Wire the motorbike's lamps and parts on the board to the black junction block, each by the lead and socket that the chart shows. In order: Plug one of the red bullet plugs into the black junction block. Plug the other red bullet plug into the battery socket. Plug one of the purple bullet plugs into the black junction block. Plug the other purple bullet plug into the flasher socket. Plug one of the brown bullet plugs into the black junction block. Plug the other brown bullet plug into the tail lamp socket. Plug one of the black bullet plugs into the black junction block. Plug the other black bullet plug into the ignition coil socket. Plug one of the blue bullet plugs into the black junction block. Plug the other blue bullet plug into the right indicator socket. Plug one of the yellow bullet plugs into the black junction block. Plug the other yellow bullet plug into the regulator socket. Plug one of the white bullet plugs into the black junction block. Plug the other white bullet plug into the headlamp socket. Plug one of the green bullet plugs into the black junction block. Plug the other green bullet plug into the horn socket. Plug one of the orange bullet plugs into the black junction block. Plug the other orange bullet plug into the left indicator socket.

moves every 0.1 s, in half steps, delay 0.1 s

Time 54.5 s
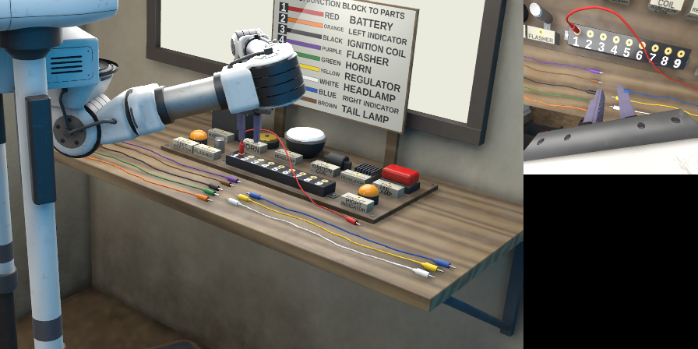C521 R501649693505598518597499477023e509586594

R551502453469474505500
R556508457468474502500e501496523
R561512461468474500500e500494527
R563512462469474498500e500496532
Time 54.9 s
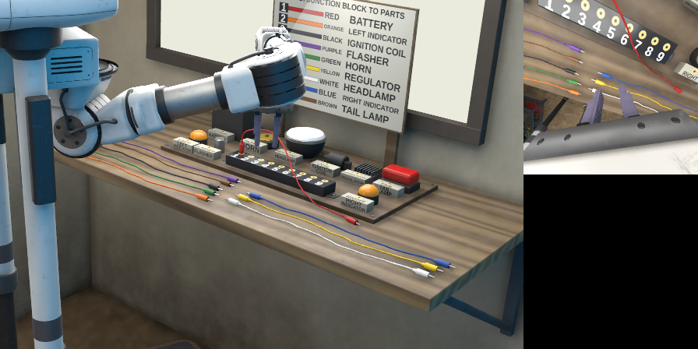C521 R511649683500600496600500496028e509587596

R562514463467474498500e501500536
R564514464468476496500e500498534
R564514464468476494500e500500534
R563512462469474492500e498498525
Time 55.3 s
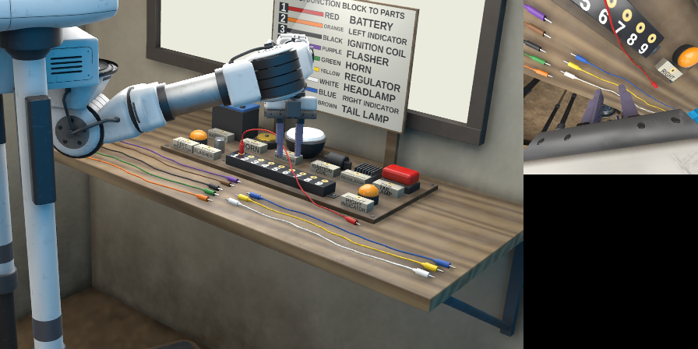C521 R523652675503597474599500514028e509586602

R562512463470474490500e498498527
R562512463470474490500e498498525
R564514464470474488500e498498525
R562514465473474487500
